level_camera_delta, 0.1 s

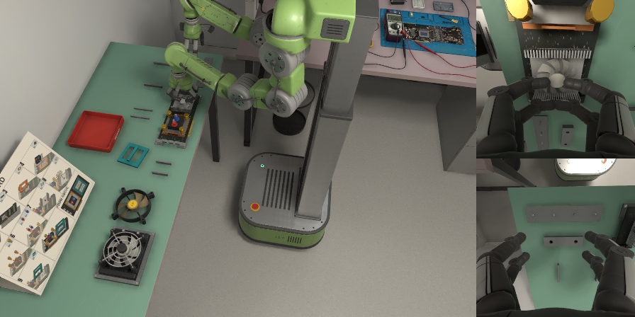R -187 1194 1416, 0 100 0, -17 0 -99, 92, tips 19 -54 147, 18 54 147, -18 54 147, -18 -54 146. L -224 1264 1201, 1 100 8, -98 0 18, 17, tips 18 18 131, 18 -15 131, -18 -6 127, -18 6 127. Base. Camera 1295, 0 82 58, 100 0 0

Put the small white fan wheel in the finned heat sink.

R500500500500500500499i500501500m500501500r500500500 L500500500500500500485t500495498i500507497m500504498r500497498 B500500500
